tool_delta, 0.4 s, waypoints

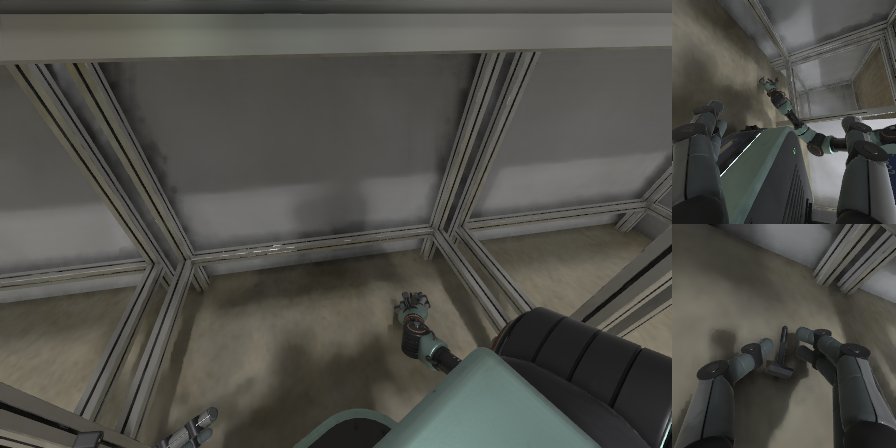R 264 776 510, 24 50 83, 89 -46 2, 24, tips 0 -20 144, 12 21 147, -12 21 147. L -202 482 99, 70 24 67, 40 -91 -9, 126, tips 0 75 145, 12 -74 147, -12 -74 147. Base. Head -34 40. Camera 798, 0 64 77, 100 0 0

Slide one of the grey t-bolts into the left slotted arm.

R512507495500500500515t500486504i500500500m500500500 L500500500500500500500t500500500i500500500m500500500 B501500500
